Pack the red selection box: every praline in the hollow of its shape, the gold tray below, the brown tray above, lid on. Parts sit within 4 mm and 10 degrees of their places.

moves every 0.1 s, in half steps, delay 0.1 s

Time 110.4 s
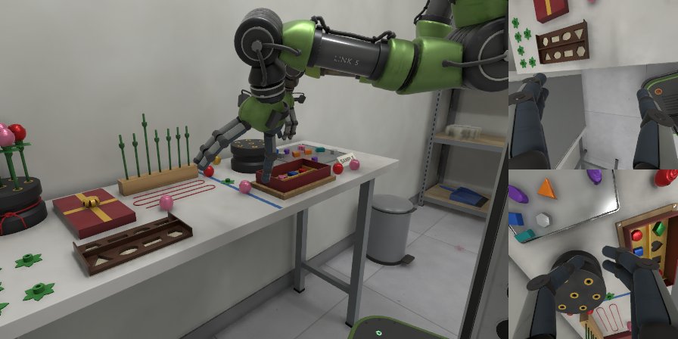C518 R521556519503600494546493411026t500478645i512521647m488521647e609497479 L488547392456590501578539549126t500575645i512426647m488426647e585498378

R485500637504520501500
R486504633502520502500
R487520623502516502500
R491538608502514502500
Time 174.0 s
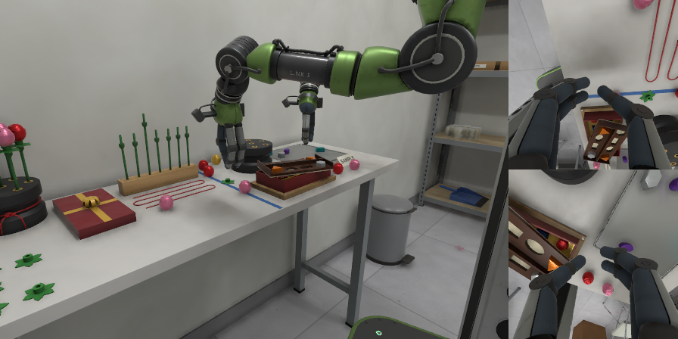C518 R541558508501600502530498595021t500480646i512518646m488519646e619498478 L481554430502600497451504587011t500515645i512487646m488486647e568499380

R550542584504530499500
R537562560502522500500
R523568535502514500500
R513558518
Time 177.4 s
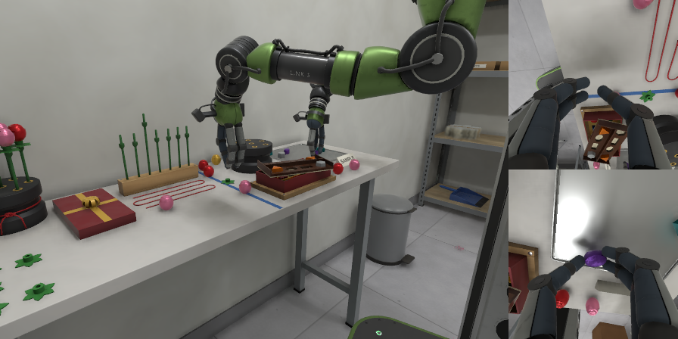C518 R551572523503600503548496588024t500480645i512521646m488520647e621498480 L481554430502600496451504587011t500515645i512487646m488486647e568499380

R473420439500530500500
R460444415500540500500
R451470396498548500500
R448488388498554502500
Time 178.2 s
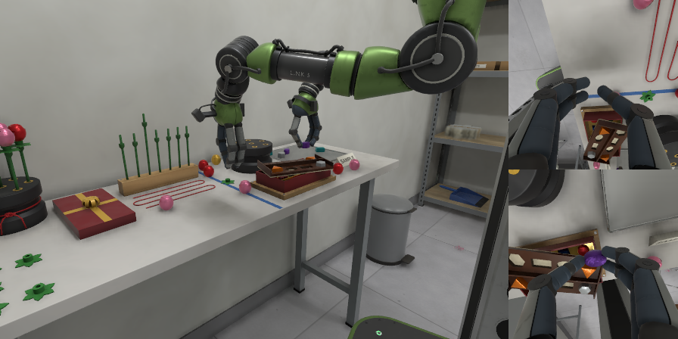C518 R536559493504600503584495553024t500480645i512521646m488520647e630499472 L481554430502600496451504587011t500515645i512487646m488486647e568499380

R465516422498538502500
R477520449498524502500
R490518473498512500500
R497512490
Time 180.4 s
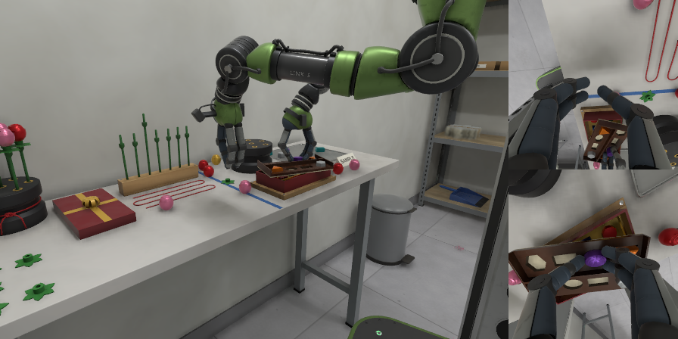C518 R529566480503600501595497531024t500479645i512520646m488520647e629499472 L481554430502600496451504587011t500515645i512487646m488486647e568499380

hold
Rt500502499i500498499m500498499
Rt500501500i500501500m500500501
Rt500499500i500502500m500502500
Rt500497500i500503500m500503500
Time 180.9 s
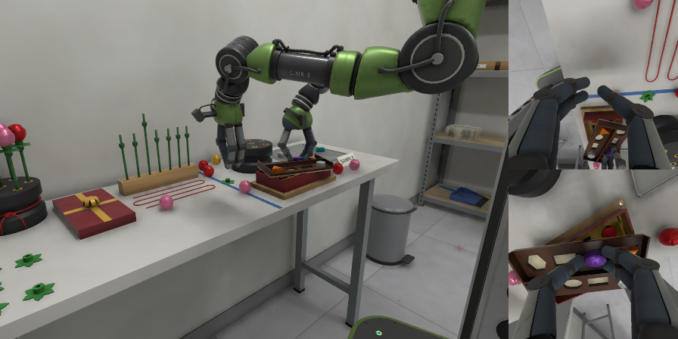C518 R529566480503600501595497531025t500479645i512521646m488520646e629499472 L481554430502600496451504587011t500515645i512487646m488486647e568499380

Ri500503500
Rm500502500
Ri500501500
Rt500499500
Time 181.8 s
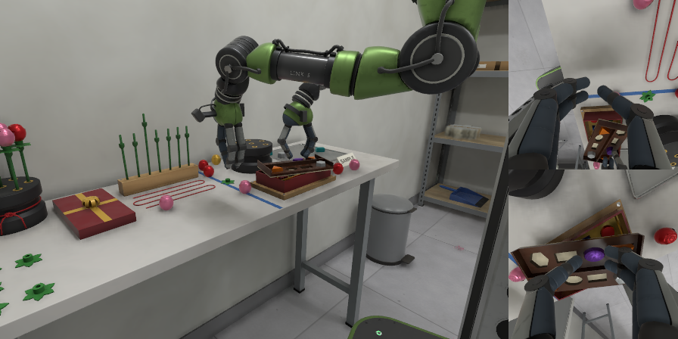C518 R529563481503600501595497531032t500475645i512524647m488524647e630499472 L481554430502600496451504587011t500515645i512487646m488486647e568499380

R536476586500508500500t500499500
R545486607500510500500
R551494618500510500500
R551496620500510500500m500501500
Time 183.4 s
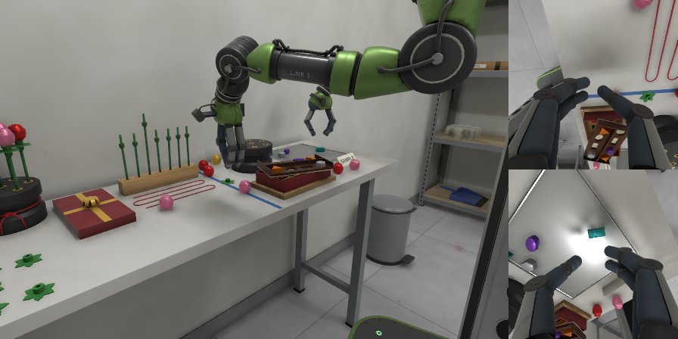C518 R561563555504600499600496508033t500474645i512524647m488524647e623498483 L481554430502600496451504587011t500515645i512487646m488486647e568499380

R511552521
R507536507
hold
hold
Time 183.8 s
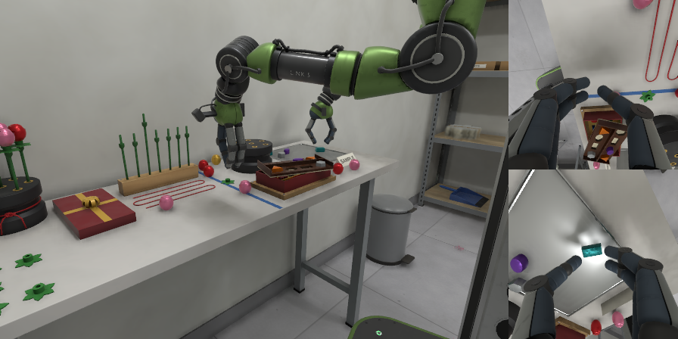C518 R563572559504600500600496507033t500474645i512524647m488524647e621498487 L481554430502600496451504587011t500515645i512487646m488486647e568499380

hold
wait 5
R500510498t500499500i500502500m500501500
R498520498
R498528498t500499500
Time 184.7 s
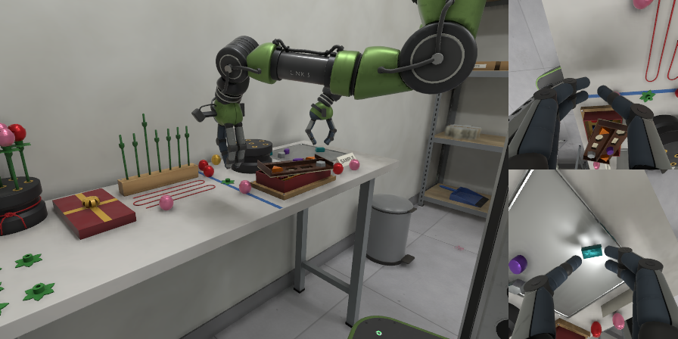C518 R563573559504600500600496506033t500474645i512524647m488525647e621498487 L481554430502600496451504587011t500515645i512487646m488486647e568499380

R498528500m500501500
R500522500
R502516498
R502508498
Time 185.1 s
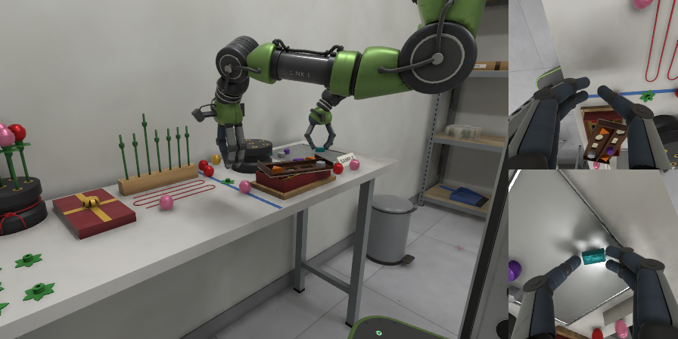C518 R563578560504600500600496507035t500473645i512526647m488526647e620497489 L481554430502600496451504587011t500515645i512487646m488486647e568499380

hold
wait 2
Rt500505500i500495500m500495500
hold
Rt500505500i500495500m500495500
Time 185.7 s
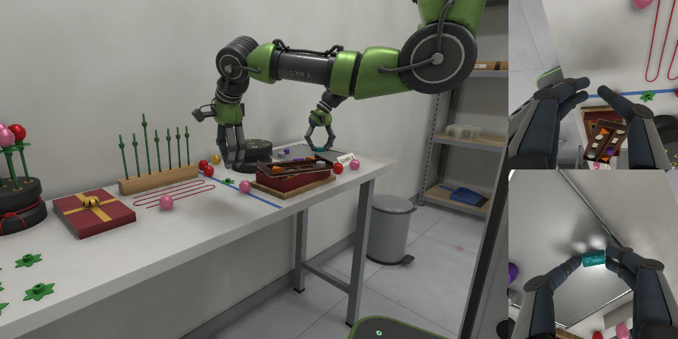C518 R563579559504600500600496506032t500475645i512524647m488524647e620497489 L481554430502600496451504587011t500515645i512487646m488486647e568499380

Rt500502499i500499499m500499499
Rt500505498i500497498m500497498
Ri500496499
R502492500t500505499i500495499m500496499
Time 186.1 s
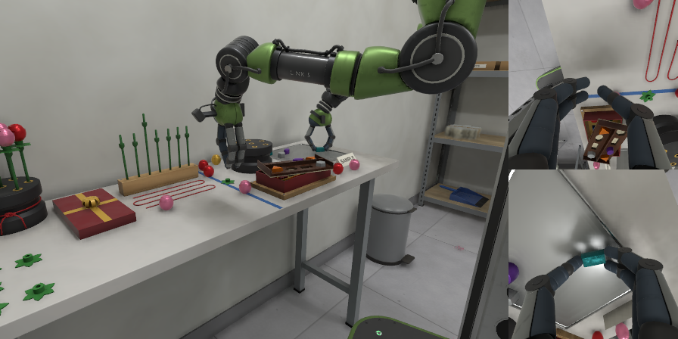C518 R563579559504600500600496506030t500477645i512524646m488523646e620497489 L481554430502600496451504587011t500515645i512487646m488486647e568499380

R502476498
R499452496
R496428488
R486414470500498500500
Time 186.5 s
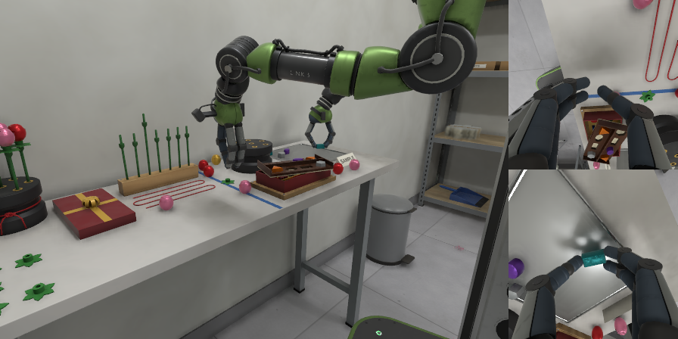C518 R563574559504600500600496506028t500477645i512523646m488522646e620497488 L481554430502600496451504587011t500515645i512487646m488486647e568499380

R472410443500496500500
R458426413500494498500
R447452392500492500500
R441478381500492500500
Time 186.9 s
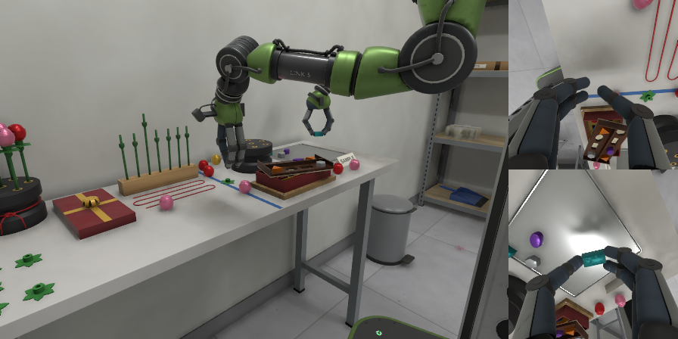C518 R556559547504600501599496510028t500477645i512523646m488522646e624499479 L482554430502600496451504587011t500515645i512487646m488486647e568499380

R438492375500492500500
R438498375498492500500
R438498375498492500500
R438500375498492502500
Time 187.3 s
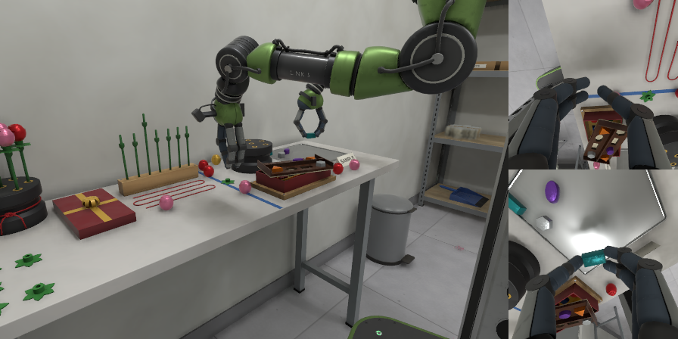C518 R546558528505600501599495514028t500477645i512523646m488522646e626499475 L481554430502600496451504587011t500515645i512487646m488486647e568499380

R438500375500492502500
R438498375498492502500
R438498375498492502500
R438498375498492500500
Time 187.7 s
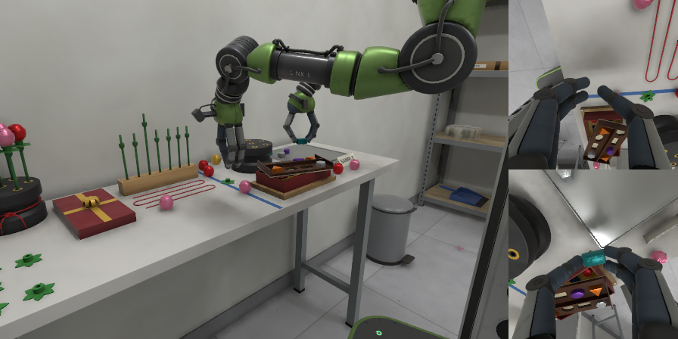C518 R535559507504600501598495518028t500477645i512523646m488522646e628499473 L481554430502600496451504587011t500515645i512487646m488486647e568499380

R438500377498492500500
R441502383498494500500
R449510392498494502500
R458514413500494502500
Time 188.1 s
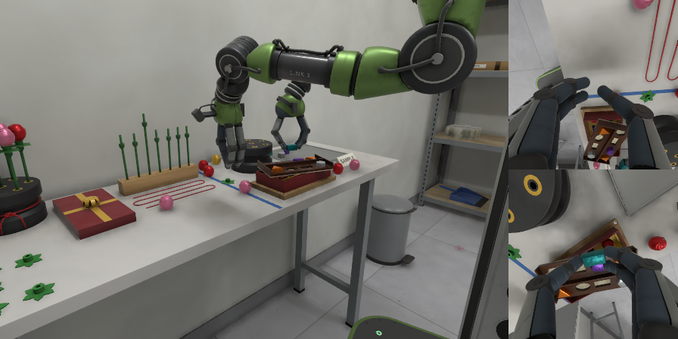C518 R522559484505600501597495523028t500477645i512523646m488522646e622499474 L481554430502600496451504587011t500515645i512487646m488486647e568499380

R473520439
R485518466
hold
R499504496
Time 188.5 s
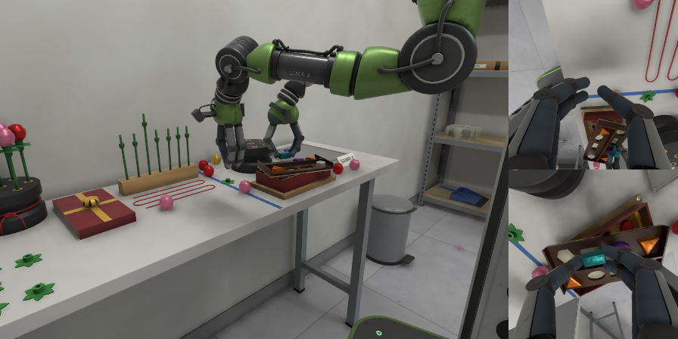C518 R518562476504600502597495525028t500477645i512523646m488522646e619499473 L481554430502600496451504587011t500515645i512487646m488486647e568499380

hold
hold
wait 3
R502504500498502500500
R502510500498506498500i500495499m500499501
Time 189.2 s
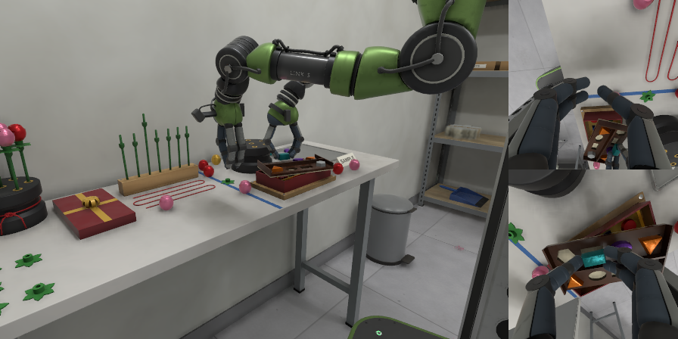C518 R518563476504600501597496525028t500477645i512523646m488522646e619499473 L481554430502600496451504587011t500515645i512487646m488486647e568499380

R500516500
R500516500500506498500t500505499m500498500
R500514500
R502510500
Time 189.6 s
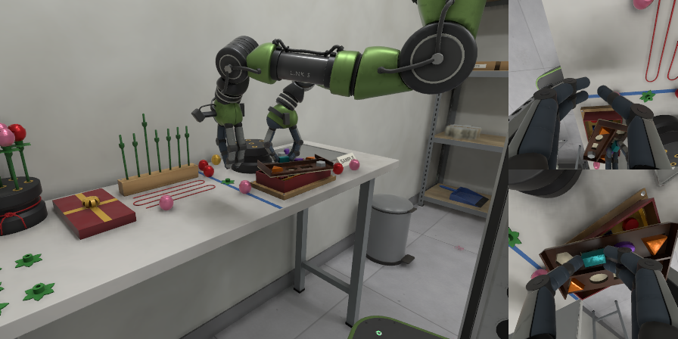C518 R518565476505600500597495522028t500477645i512523647m488522647e618499473 L481554430502600496451504587011t500515645i512487646m488486647e568499380

R502506500
hold
hold
Ri500494498m500497499
hold
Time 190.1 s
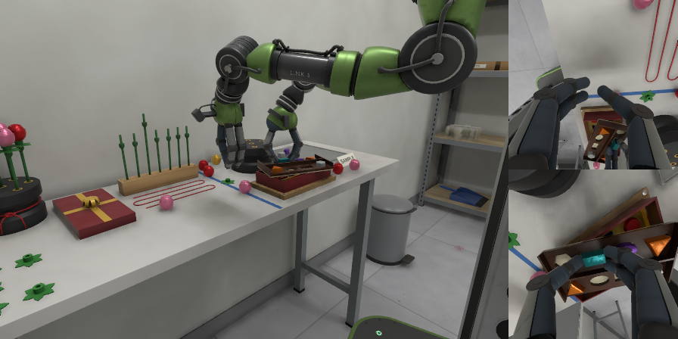C518 R518566476505600500598495521028t500478645i512524647m488522647e618498473 L481554430502600497451504587011t500515645i512487646m488486647e568499380

hold
hold
Rt500503500i500497500m500499500
Rt500501500i500500501m500501500
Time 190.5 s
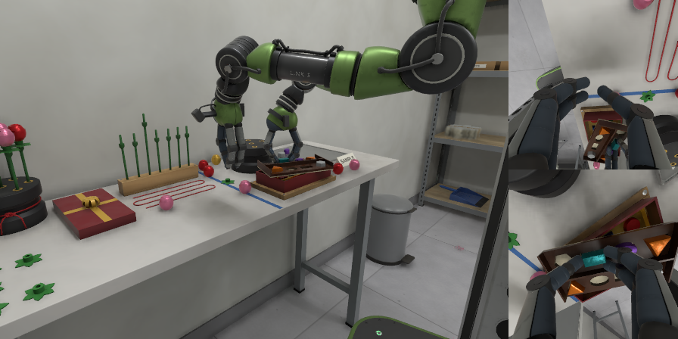C518 R518566476505600500598495521028t500478645i512523646m488521646e618498473 L481554430502600496451504587011t500515645i512487646m488486647e568499380

Rt500498500i500502500m500502500
Rt500497500i500502500m500503500
Rt500496500i500503499m500503500
hold
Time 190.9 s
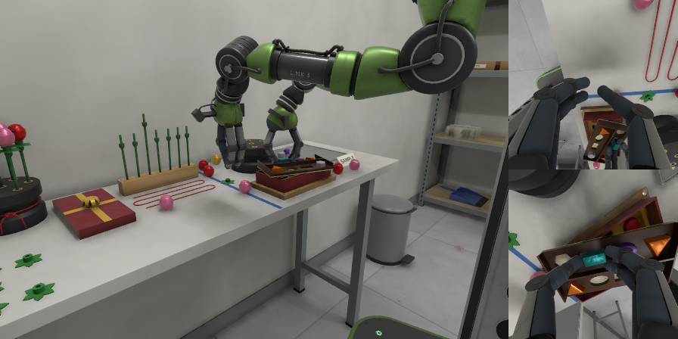C518 R518566476505600500598495521031t500476645i512526647m488524647e618499473 L481554430502600497451504587011t500515645i512487646m488486647e568499380

Rt500497500i500501500
hold
R502492500t500498500
R502478500t500498500
R503462504m500501500
R502446514i500499500
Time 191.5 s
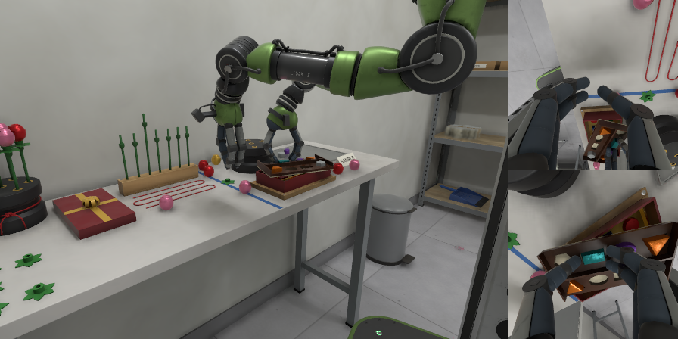C518 R518565476505600500598495521036t500473645i512527647m488526647e618499473 L481554430502600496451504587011t500515645i512487646m488486647e568499380

R504444540500502500500
R504450572500504500500
R506466602500506500500
R508480618500508502500
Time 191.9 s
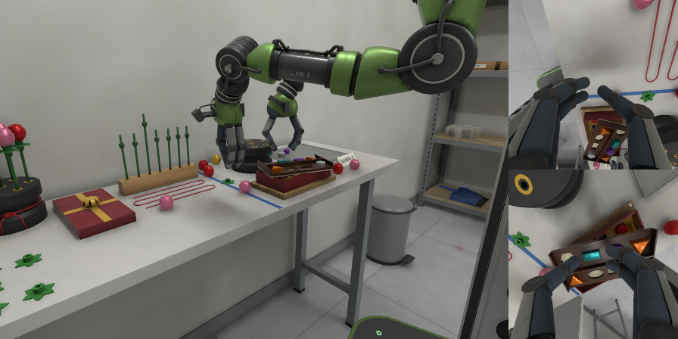C518 R518557482505600500598495520037t500472645i512526647m488526647e619499474 L481554430502600497451504587011t500515645i512487646m488486647e568499380

R507492626502508502500
R510496628502506500500
R508498628502506500500
R510498628502506500500
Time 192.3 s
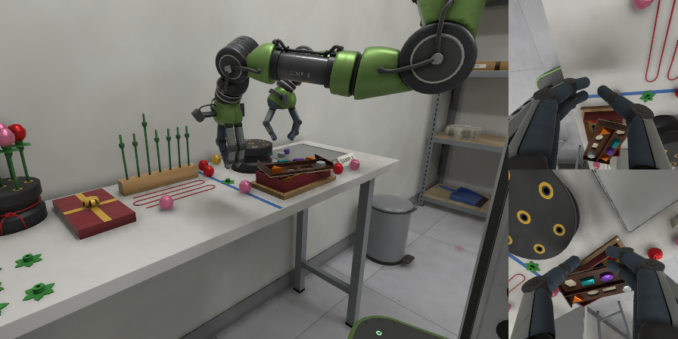C518 R520554503504600500599496516037t500472645i512526647m488526647e616498477 L481554430502600497451504587011t500515645i512487646m488486647e568499380

R507504626502508502500
R509510622
R509526610500506500500
R507544592500506500500
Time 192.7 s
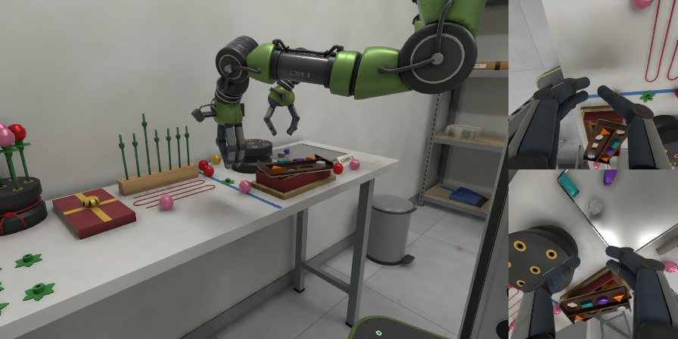C518 R521555525504600500599496512037t500472645i512526647m488526647e611497483 L481554430502600497451504587011t500515645i512487646m488486647e568499380

R505560568
R504572546
R504568526
R502556512
